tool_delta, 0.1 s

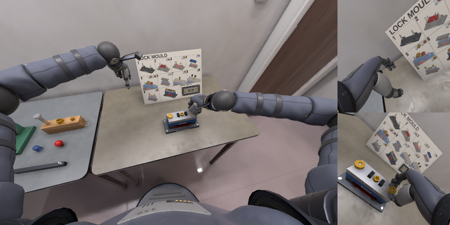R 131 457 385, -3 100 9, -34 -9 94, 18, tips 13 31 124, 24 62 125, 7 65 125, -9 41 58, -21 41 53. L -222 369 520, 0 100 1, 24 1 -97, 67, tips 15 -6 124, 24 -88 125, 7 -88 125, -10 -40 66, -22 -39 60. Camera 563, 0 77 63, 100 0 0

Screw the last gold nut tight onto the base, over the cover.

R500502500500495552483t505528488i497484494m498484493r499501498l500501498 L499500500t500500500i500500500m500500500r500500500l500500500
